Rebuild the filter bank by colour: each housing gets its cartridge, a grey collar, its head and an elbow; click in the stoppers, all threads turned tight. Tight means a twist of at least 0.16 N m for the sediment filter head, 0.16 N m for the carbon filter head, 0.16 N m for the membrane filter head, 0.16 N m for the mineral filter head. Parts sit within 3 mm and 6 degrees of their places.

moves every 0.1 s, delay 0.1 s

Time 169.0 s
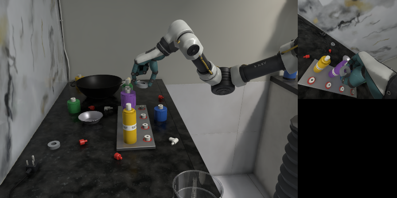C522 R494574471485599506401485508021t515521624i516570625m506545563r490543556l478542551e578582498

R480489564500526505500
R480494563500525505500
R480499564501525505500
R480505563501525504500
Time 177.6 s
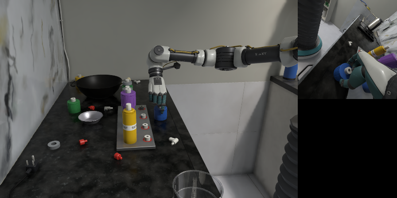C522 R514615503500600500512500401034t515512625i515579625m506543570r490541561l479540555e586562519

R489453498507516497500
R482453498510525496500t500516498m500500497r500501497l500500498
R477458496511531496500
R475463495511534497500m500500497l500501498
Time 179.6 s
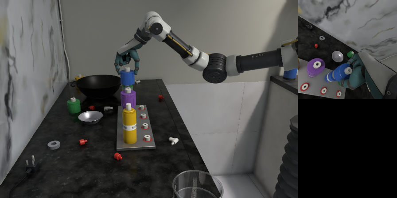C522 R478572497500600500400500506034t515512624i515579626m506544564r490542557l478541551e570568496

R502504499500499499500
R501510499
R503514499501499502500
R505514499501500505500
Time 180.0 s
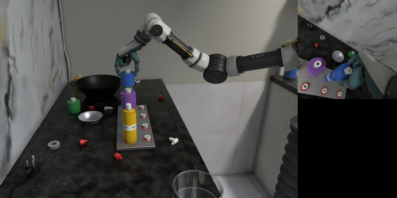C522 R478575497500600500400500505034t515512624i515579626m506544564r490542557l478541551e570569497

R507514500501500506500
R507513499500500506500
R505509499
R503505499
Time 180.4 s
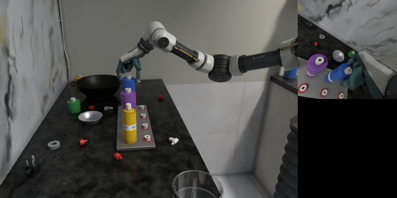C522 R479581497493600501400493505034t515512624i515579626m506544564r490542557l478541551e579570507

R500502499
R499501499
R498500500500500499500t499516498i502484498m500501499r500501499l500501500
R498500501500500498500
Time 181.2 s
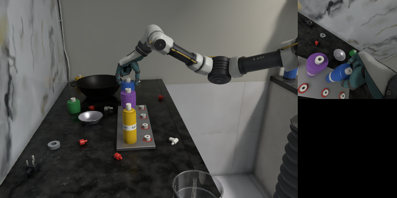C522 R478584497498600499400498505035t514512624i515578626m506545563r490543556l478542551e575572502

R502501500501513500500
R502501501500525500500
R502501500500535500500t502516498i501485497
R502501500501538499500
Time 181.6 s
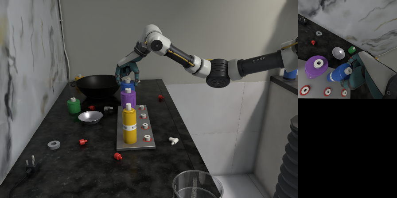C522 R478585497500600500402500521035t514512624i516578626m506545563r490543556l478542551e573574496

R502501499501527500500
hold
hold
hold
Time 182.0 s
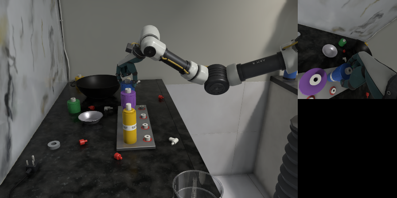C522 R478585497500600500416500554035t513512624i515579625m506545563r490543556l478542551e569577486

R505499499t501508500i500492500
R507497499t499500500i500499500
R508497499t499497500i500501500
R509498500t499494500i500502500
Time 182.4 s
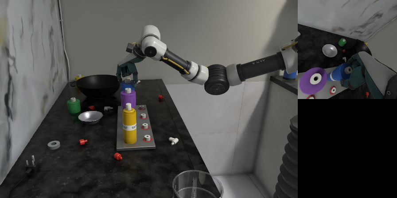C522 R478584496500600500416500554035t514513624i515582626m506545563r490543556l478542551e569577487

R514498503t500493500i500504500m500499503r500499502l500499501
R519498506t501496500i500502500m500499506r500500504l500500503
R526498506r500499504l500499503
R530498502t501500500m500500506r500497504l501498506
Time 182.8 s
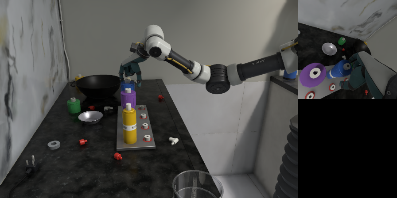C522 R482584498500600500416500554046t514506624i515591625m506544566r490542558l478541552e572578493

R531498491i500494500m500500505r500498504
R525498480i500493501m500499505r500498504l500500503
R514499471i501493501r500500502l500500502
R502499467i502495501r500500502
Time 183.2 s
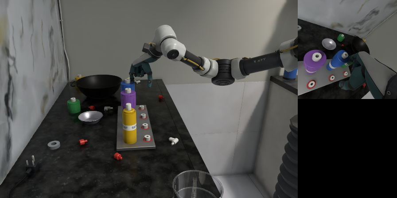C522 R494585496500600501416500554045t515506624i513589625m506544573r490540563l478539558e581575507

R488500470i502498500
R477500477r500500502l501500501
R471500488i501503500
R470500500i501507500
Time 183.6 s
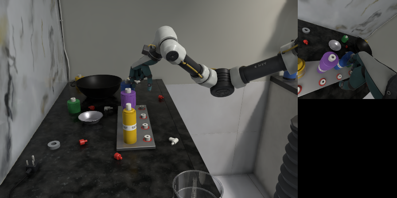C522 R491584485500600500416500554040t515506624i515580625m506543574r490540565l478539559e575583491

R475499515i500509500
R483499525i499510500
R496498531i498509499
R508498533i498504499
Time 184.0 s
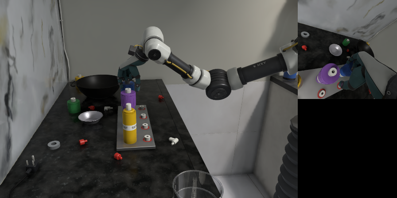C522 R480585488501600500415501553043t515506624i518587626m506543574r490540566l479539560e569580482

R521497527500501501500i497499500
R529497517i497496500
R531497501i498495500
R529498489i499495500
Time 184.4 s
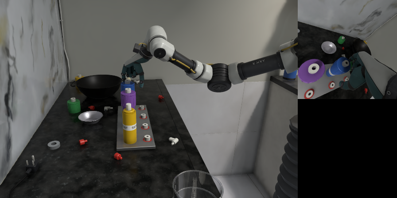C522 R486585499500600500416500554046t515506624i514593625m506543574r490540566l479539560e576577499

R522498477i500496501
R513499471i502494501
R499499469i503495501
R487500471
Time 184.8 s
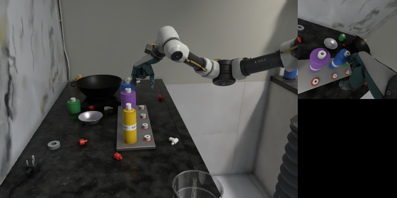C522 R495585493500600500416500555043t515506624i512587625m506543574r490540566l479539560e581577506

R476500479i503501500
R470500489i502504500
R470500504i501507500
R475499516i500509500
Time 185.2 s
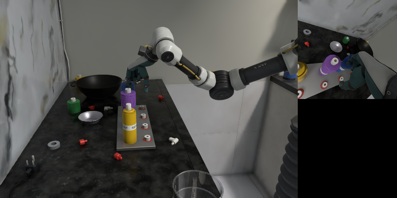C522 R488585484500600499416500554040t515506624i516580626m506543574r490540566l479539560e573583486

R486498527i499509500
R497498532i498508499
R511498532i498504499
R522498525i498499500
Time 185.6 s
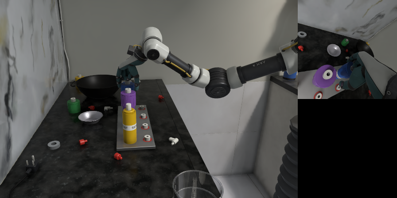C522 R480586492500600499416501553046t515506624i518592625m506543574r490540566l479539560e570579486

R530497513i497497500
R532497500i497495500
R528498486i498494500
R521499476i500494501
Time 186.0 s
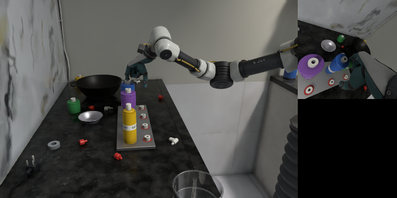C522 R489586499500600500416500554046t515506624i514592625m506543574r490540566l479539560e579576505

R509499470i501494501
R497499468i503495501
R484499472
R475500480i503502500
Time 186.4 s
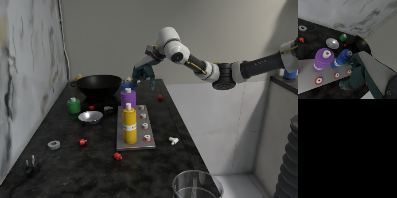C522 R495586489499600500416500555042t515506624i513583625m506543574r490540566l479539560e579581501

R470500493i502505500
R471500506i501508500
R477499519i500509500
R487499528i499509499
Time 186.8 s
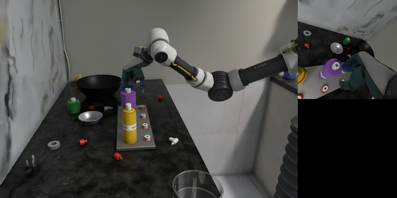C522 R484586484500600499416500554040t515506624i517581626m506543574r490540566l479539560e571582483

R501498533i498507499
R513498531i498503499
R524497522i497498500
R530497511i497496500
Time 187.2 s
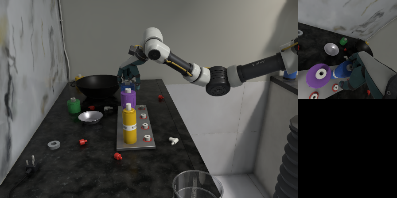C522 R481587496500600499416500554047t515506624i517594625m506543574r490540566l479539560e572579491

R531497497i498494501
R528498485i499494501
R519499474i500494501
R508499469i502493501
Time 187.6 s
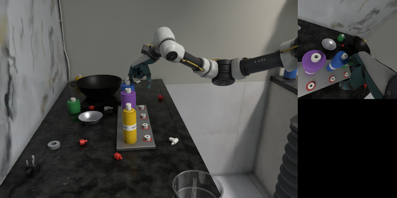C522 R493586497499600500416500554046t515506624i513591625m506543574r490540566l479539560e582575508

R494500469
R482499474500498499500i503499500
R474500485500491499500i502502500
R470499498500484500500i502505500
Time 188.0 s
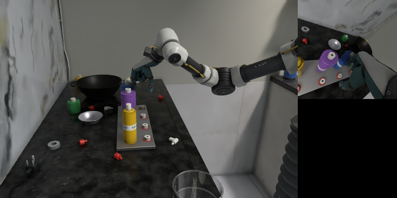C522 R492586486500600500416500554040t515506624i514581626m506543574r490540566l479539560e577583494

R472499515500480501500i501507500
R476498527500479501500i500508499
R485497532500479501500
R493496529501480501500t500505500i498501500
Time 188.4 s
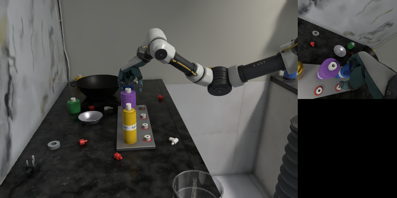C522 R481587489500600499405501532043t515506624i517587626m506543574r490540566l479539560e573579493

R499496518501487501500i499498500
Rt500505500
Rt501504500i500499500
R501498499500500500500t500503500
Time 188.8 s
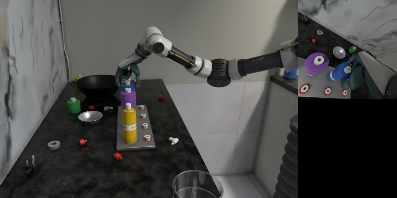C522 R479587497500600500401500513039t515511624i515587625m506543574r490540566l479539560e575574500

Rt500503500
Rt500501500i500495500r500501499
Rt500506500i500490500m500500498r500501498l500500498
Rt501512499i501486500m500500497r500500497l500500497
